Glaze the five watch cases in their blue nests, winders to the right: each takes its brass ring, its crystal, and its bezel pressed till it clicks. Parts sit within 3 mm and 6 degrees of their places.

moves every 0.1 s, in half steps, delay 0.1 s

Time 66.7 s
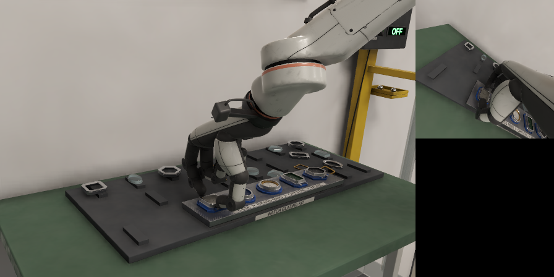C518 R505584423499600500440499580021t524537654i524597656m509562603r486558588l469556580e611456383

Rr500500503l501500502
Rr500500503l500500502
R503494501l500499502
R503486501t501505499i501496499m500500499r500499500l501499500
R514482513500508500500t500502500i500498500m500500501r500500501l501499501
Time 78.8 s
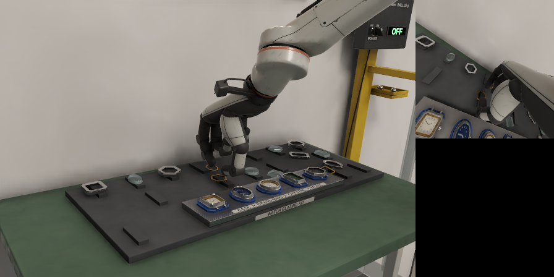C518 R510583458499600500447499585017t524539655i524594657m509561605r486558593l470556584e610460397

R502510499
R502516499
R502518499
R502514499
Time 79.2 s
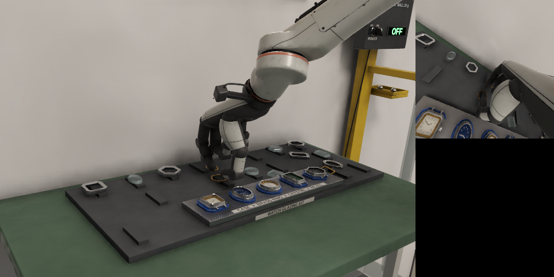C518 R510585458499600500447499585017t524539655i524594657m509561605r486558593l470556584e609461397

R504508500
R502502499
R502500499
hold
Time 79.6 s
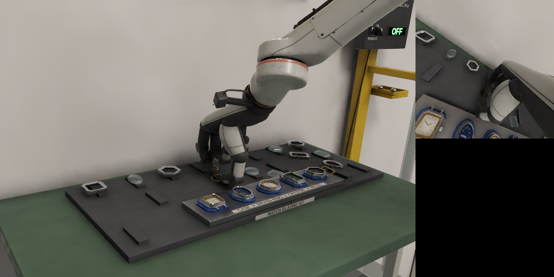C518 R510588458499600500447499585017t524539655i524594657m509561605r486558593l470556584e608462398

hold
Rt500506500i500495500
hold
Ri501495500
Rt500498500i500499500
Rt500499498i500497498
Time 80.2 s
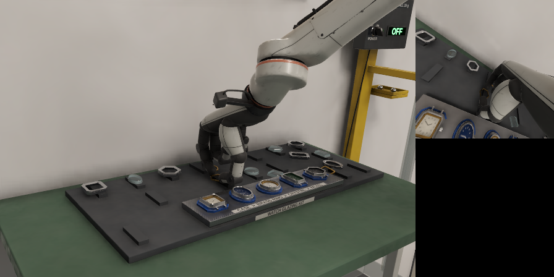C518 R510588458499600500447499585011t524544655i524591657m509561605r486558593l470556584e608462398

Rt501502498i501495498m500500496r500500497l500500497
Ri501495498m500499495r500500496l500500496
Rt501504499r500500496
Rt500505498i501495498m500500495r500500496l501501496
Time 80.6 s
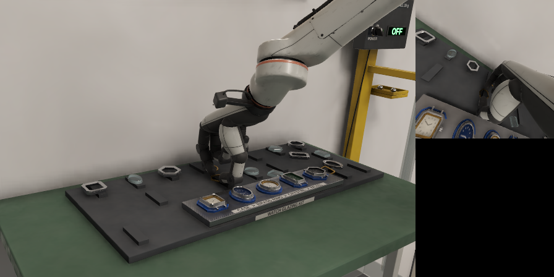C518 R510588458499600500447499585012t525542654i525589657m509561602r486557591l470556582e608462398

Rt500506498i501494498m500500495r500500496
Rr500501496l501501497
Rm500500496r500501496l501501497
Rm500500496r500501496l500501497
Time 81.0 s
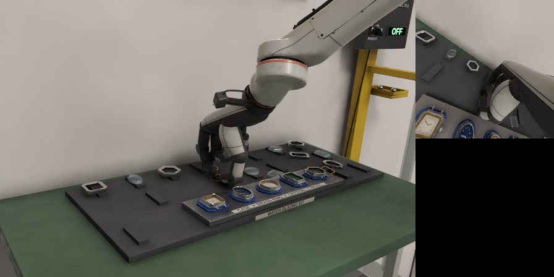C518 R510588458499600500447499585012t524542654i525589657m509561596r486558586l470557578e608462398

R504490498
R504476500m500501497r499501497l500501497
R519468501500504500500
R543468504500510500500m500502498r499502498l500501498
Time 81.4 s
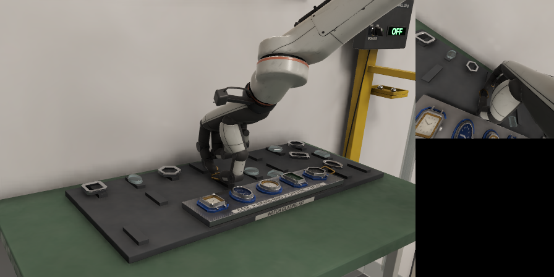C518 R510586458499600501447499585012t524542655i525589657m509561592r486558582l470558574e609461397

R577476509500518500500
R607486513500526500500m500502498r500502498l500501499
R627496516499530498500
R634500517499532498500
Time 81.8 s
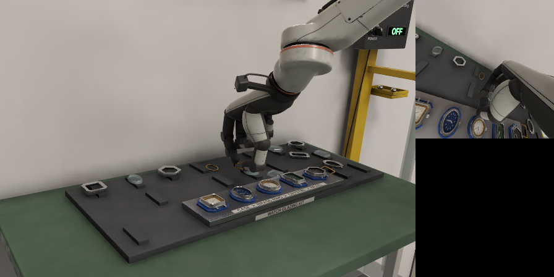C518 R525581460499600501458499591013t524542655i525589657m509563590r486560580l469559572e618454395

R631502516499530498500
R626502515499530498500
R605500514501526497500
R573500509500518496500
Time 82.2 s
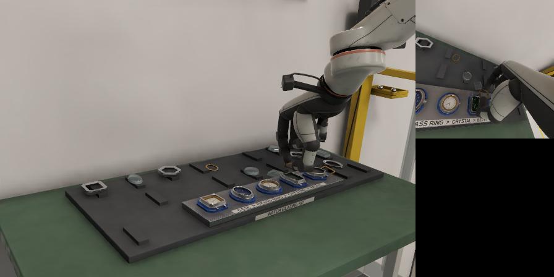C518 R552581464498600501480499598013t524542655i525589657m509564589r486561579l469560572e631447392

R541500505500510496500
hold
R504498500
hold
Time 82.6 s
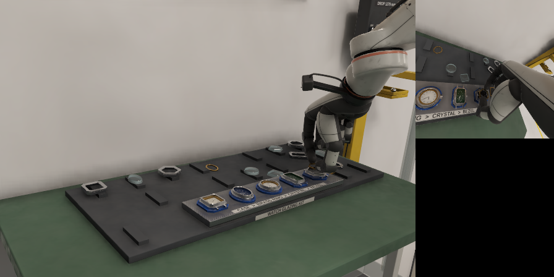C518 R562581466499600501488499599013t524542655i525589657m509564589r486561579l469560572e635445391

hold
R502504499
R503508501
R503508501
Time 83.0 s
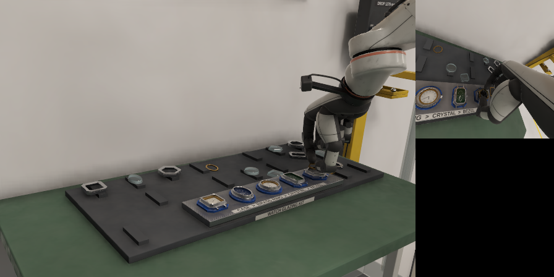C518 R562581466500600501488499599013t524542655i525589657m509564589r486561579l469560572e634446391

R502504499
R502502499
R502500499
hold
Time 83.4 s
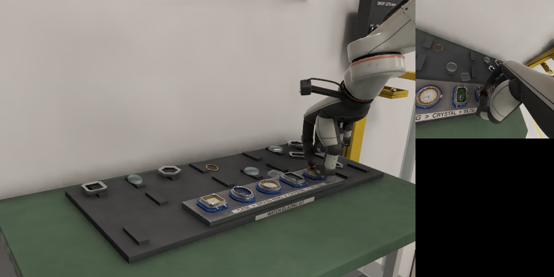C518 R562583466500600501488499599013t524542655i525589657m509564589r486561579l469560572e633446392

hold
Rt500503499i500497499
Rt500499500i500499500
Ri500501500
Rt500498500i500502500
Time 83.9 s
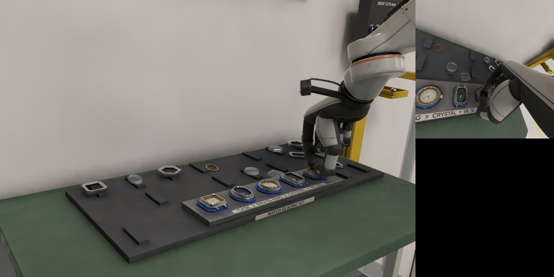C518 R562583466500600501488499599014t524542655i525589657m509564589r486561579l469560572e633446392

Rt500497500i500503500
Rt500497500i500504500
hold
Ri499503500m500499503r500499502l500499502
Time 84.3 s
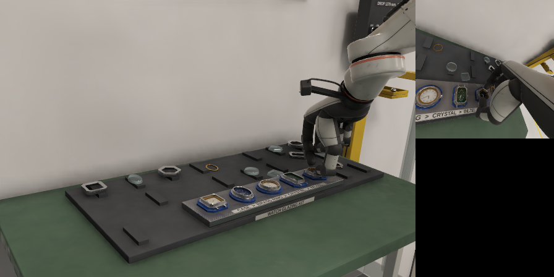C518 R562583466500600501488499599018t524539655i525592657m509564589r486561579l469560572e633446392

Rt500501500m500499508
Rt500501500m500499508r500497509l501497507
Rm500500509r500498506l502496506
Ri500499500m500500508l501498508
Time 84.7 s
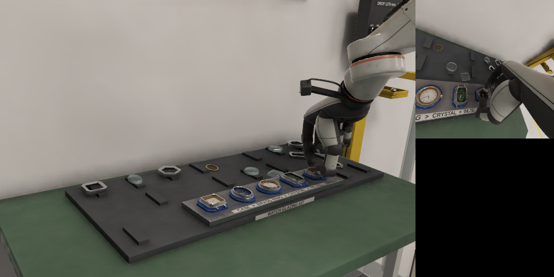C518 R562583466500600501488499599019t524539655i524595657m509563595r486559583l469558575e633446392

Rm500499507r500500503l501499505
Rm499499505l500501504
Rr500500503l501500503
R502496499t500501500i500498500r500499505
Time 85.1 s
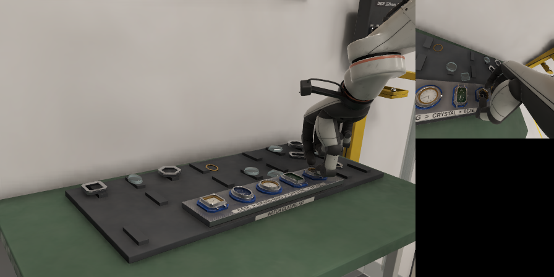C518 R562583466500600501488499599018t524539655i524594657m509562604r486558589l470555583e633446392

R502490499t500503499i501496498m500500498r500500502l501500499
R493490499t500501500i500499500m501500500r500500503l501500500
R477494503500496500500t500503499i500497499m500500499r500500499l500500499
R445498507500492500500t500499500i500500501m500500502r500500501l500500501
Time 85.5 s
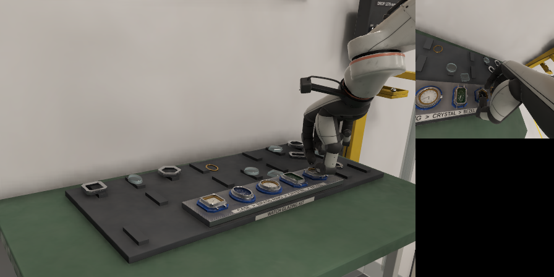C518 R561582466500600501488499599014t524541654i525592656m509561604r486557592l470556584e633446392

R406498511498486501500t500500501
R385496514500482500500t500499501i500501500
R380496514501482502500
R405498510501486502500
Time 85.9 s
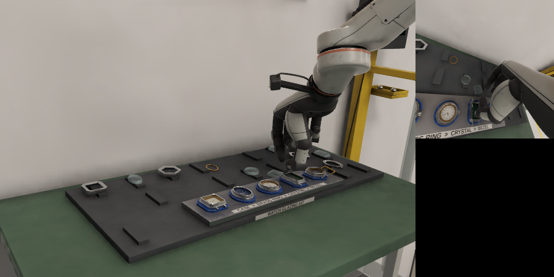C518 R543582468500600500479500598015t524541655i525592657m509561605r486557593l470556584e624451395

R440496507501490502500
R472496503
hold
R500500500
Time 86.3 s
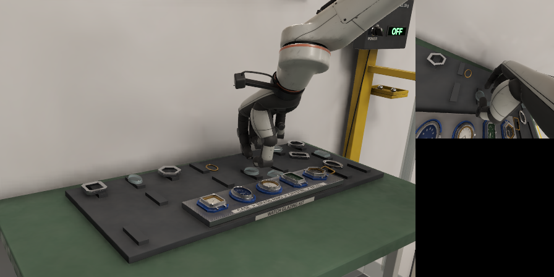C518 R528582469501600500472500596015t524541655i525592656m509561606r486557593l470556584e616456398

hold
hold
R504496498
hold
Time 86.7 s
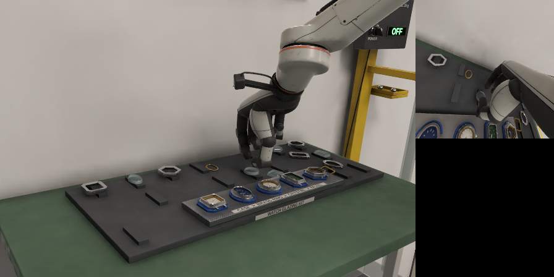C518 R528582470500600500472500596015t524541655i525592656m509561606r486557593l470556584e616456398

R502502499
R502512499
R502516499
R504516498
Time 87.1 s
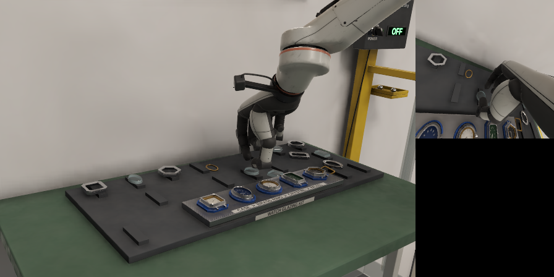C518 R528583469500600500472500596015t524541655i525592656m509561606r486557593l470556584e616457399

R504514498
R502510499
R502504499
hold
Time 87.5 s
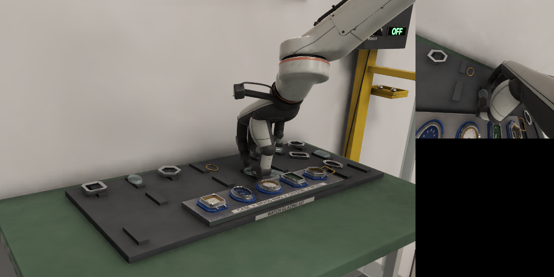C518 R528587469500600500472500596015t524541655i525592656m509561606r486557593l470556584e614458399

hold
hold
Rt500506500i500495500
hold
hold
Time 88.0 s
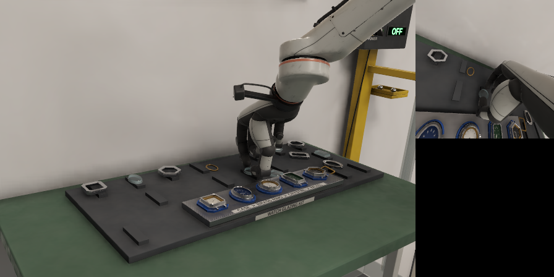C518 R528587469500600500472500596011t524543655i525590656m509561606r486557593l470556584e614458399

Rt500498500i500499500
Rt501501498i501496498m500500498r500500499l500500499
Rt501505497i501493497m500500495r500500496l501500496
Rt500507497i501493497
Rt500508497i501492497m500500495r500500496l501501496
